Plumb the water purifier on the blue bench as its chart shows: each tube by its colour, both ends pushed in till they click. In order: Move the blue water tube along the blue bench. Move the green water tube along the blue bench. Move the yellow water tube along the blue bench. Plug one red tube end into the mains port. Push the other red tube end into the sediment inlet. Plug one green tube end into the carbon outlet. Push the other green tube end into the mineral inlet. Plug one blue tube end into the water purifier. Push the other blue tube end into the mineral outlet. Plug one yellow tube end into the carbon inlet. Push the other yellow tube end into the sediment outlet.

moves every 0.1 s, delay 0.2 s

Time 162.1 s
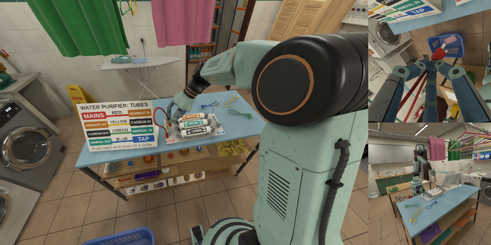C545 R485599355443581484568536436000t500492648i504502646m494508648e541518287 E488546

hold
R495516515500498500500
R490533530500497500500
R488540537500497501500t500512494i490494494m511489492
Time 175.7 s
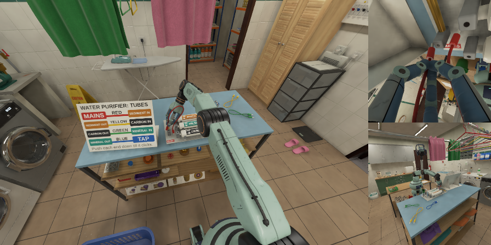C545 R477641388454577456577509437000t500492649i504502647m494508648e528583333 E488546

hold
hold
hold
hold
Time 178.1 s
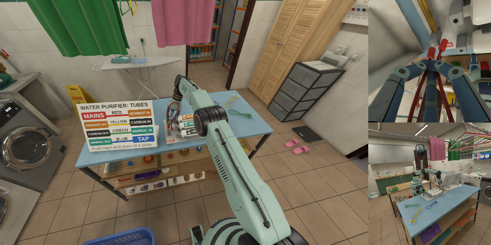C546 R478637389467586461577501436000t500492649i504502647m494508648e524579331 E488546

R499504497
R499503497501500498500
R496502498503500493500
R493502499504500489500
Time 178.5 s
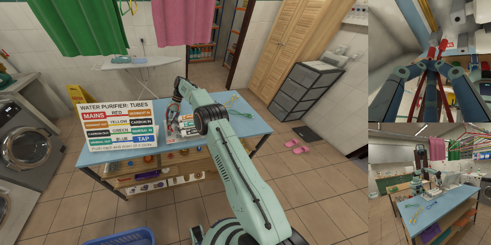C546 R478639388468587462577500436000t500492649i504502647m494508648e524576330 E488546

R494502500503500492500
Rt500513493i489494493
Rt500514492i487493491m514487490
Rt500516491i485492490m515486488
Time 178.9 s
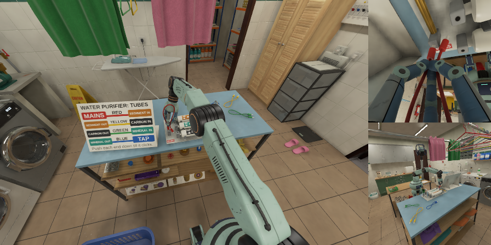C545 R476639388477591465576495436000t500492649i504502647m494508648e520576329 E488546

R500501500500500499500t500517491i484490489m517485487
Rt500519489i482490487m519485485
Rt500520489i480489486m520484484
hold
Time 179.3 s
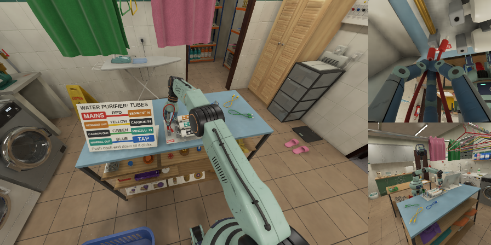C545 R476639388478591465576494436000t500493648i504502647m495508648e520576328 E488546

hold
R500505500
R500509500
R500511500
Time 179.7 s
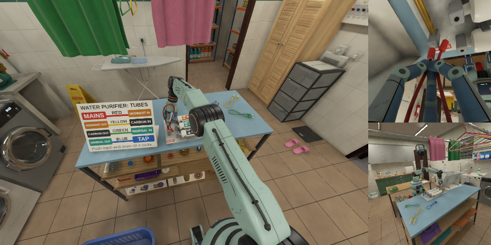C545 R476640388478591465576494436000t500493648i504502647m495508648e520576329 E488546

R500511500
R500513500
R500515500
R499516499
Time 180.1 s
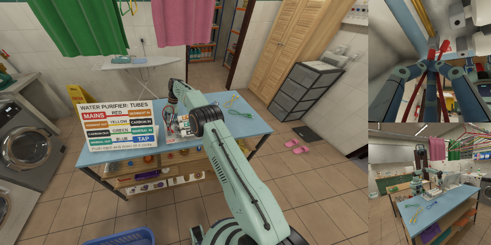C545 R476643388477591465576494436000t500493648i504503647m495508648e520577329 E488546

R499516498
R499513499
Ri481489486
hold
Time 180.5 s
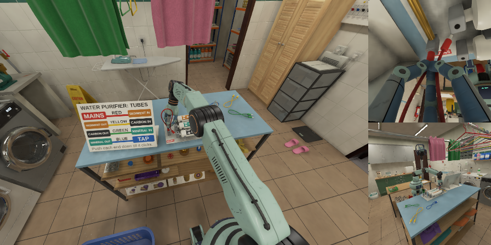C545 R476645388477591466576495436000t500493648i503502646m494507648e519577329 E488546

hold
hold
hold
hold
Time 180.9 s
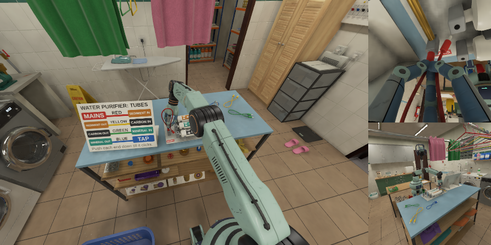C545 R476645388477591466576495436000t500493648i503502646m494507648e520578329 E488546

R499506499t500517491i485491490m518486488
R499500500t500515492i487492492m515488490
R499495500t500514493i488493493m514489491
R500492500t500510495i492495495m509491494
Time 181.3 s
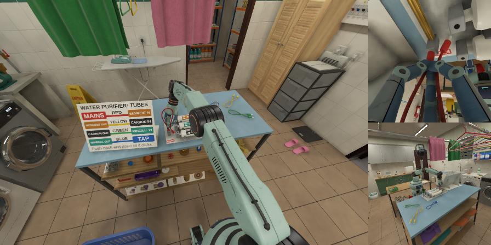C545 R476644388477591465576494436000t500493648i504502647m494507648e520577329 E488546

R499493500
Rm509491494
hold
hold
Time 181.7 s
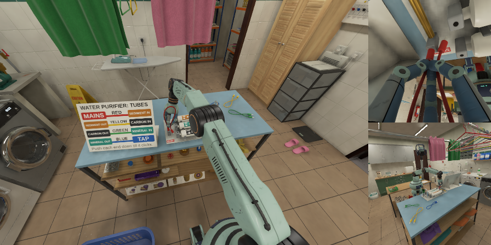C546 R476642388478591465576494436000t500492649i505502647m494508648e520577328 E488546

hold
hold
hold
hold
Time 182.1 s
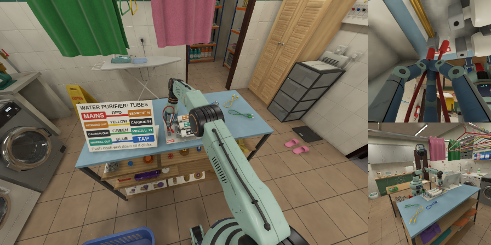C546 R476642388478591465576494436000t500492649i505502647m494508648e520577328 E488546

R500499500t500510495
R501500500t500505496i497498497m504494496
R501500501t500494498i506504499m495499498
Rt500487498i513508499m488503498
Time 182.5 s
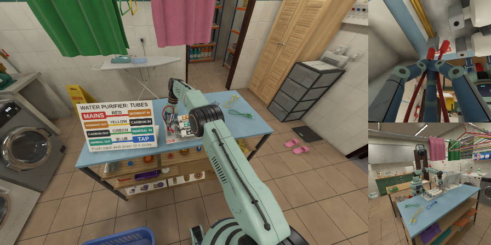C546 R476642388478591465576494436000t500492649i505502647m494508648e520577328 E488546

R501500502i513508501m487503499
R503499503i509506501m487503500
R507497509m490502501
R511496513m497501500
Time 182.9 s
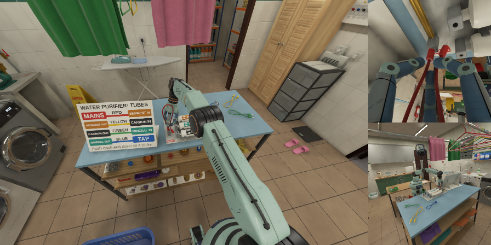C545 R477642389478591465576494436024t500480647i517510647m483510646e520579329 E488546

R511496510m501500500
R507497504m503499500e504509501
Re502496499
R500500499500500500500e501498500
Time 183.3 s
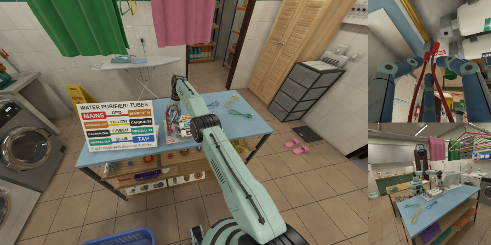C546 R481640393478591466576494436027t500479647i518511647m480511646e522590332 E488546

Rm501500500e500501499
hold
R500499500
hold
